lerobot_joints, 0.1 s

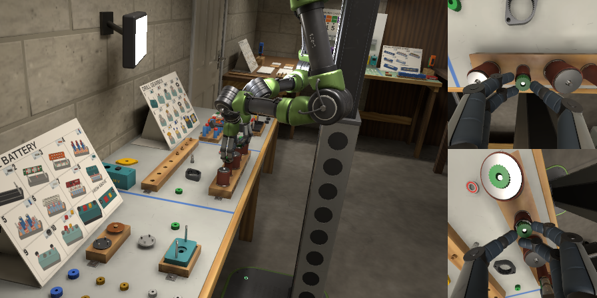R joints -60 -28 116 -38 -79 -101, 245 -66 105, -1 0 -100, -97 26 1, 10, tips 0 -16 143, 12 22 147, -12 0 138. L joints -20 -31 117 39 -78 101, 241 91 104, -1 1 -100, -8 -100 -1, 20, tips 0 21 144, 12 -21 147, -12 -12 144. Torso joints 836. Base. Camera -20 1394 648, 20 -91 -36, -97 -24 8
{"right_j1.pos": -60.1, "right_j2.pos": -27.8, "right_j3.pos": 115.8, "right_j4.pos": -38.5, "right_j5.pos": -79.1, "right_j6.pos": -100.6, "right_grip.pos": 8, "right_thumb_x.pos": 0.0, "right_thumb_y.pos": -16.3, "right_thumb_z.pos": 142.7, "right_index_x.pos": 11.5, "right_index_y.pos": 22.2, "right_index_z.pos": 146.6, "right_middle_x.pos": -11.5, "right_middle_y.pos": -0.1, "right_middle_z.pos": 138.4, "left_j1.pos": -20.4, "left_j2.pos": -30.9, "left_j3.pos": 117.4, "left_j4.pos": 38.6, "left_j5.pos": -77.6, "left_j6.pos": 100.7, "left_grip.pos": 16, "left_thumb_x.pos": 0.0, "left_thumb_y.pos": 20.6, "left_thumb_z.pos": 144.2, "left_index_x.pos": 11.5, "left_index_y.pos": -21.5, "left_index_z.pos": 146.8, "left_middle_x.pos": -11.5, "left_middle_y.pos": -12.4, "left_middle_z.pos": 144.3, "t1.pos": 836.4, "forward.pos": 0.0, "left.pos": 0.0, "turn_left.pos": 0.0}

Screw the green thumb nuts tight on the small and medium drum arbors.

{"right_j1.pos": -55.9, "right_j2.pos": -31.5, "right_j3.pos": 117.9, "right_j4.pos": -32.2, "right_j5.pos": -62.4, "right_j6.pos": -122.2, "right_grip.pos": 9, "right_thumb_x.pos": 0.0, "right_thumb_y.pos": -13.0, "right_thumb_z.pos": 142.4, "right_index_x.pos": 11.5, "right_index_y.pos": 13.9, "right_index_z.pos": 144.2, "right_middle_x.pos": -11.5, "right_middle_y.pos": 7.5, "right_middle_z.pos": 144.1, "left_j1.pos": -25.5, "left_j2.pos": -34.5, "left_j3.pos": 119.4, "left_j4.pos": 31.8, "left_j5.pos": -60.3, "left_j6.pos": 122.7, "left_grip.pos": 18, "left_thumb_x.pos": 0.0, "left_thumb_y.pos": 23.0, "left_thumb_z.pos": 145.5, "left_index_x.pos": 11.5, "left_index_y.pos": -16.5, "left_index_z.pos": 146.9, "left_middle_x.pos": -11.5, "left_middle_y.pos": -17.4, "left_middle_z.pos": 146.3, "t1.pos": 836.3, "forward.pos": 0.1, "left.pos": 0.0, "turn_left.pos": 0.0}
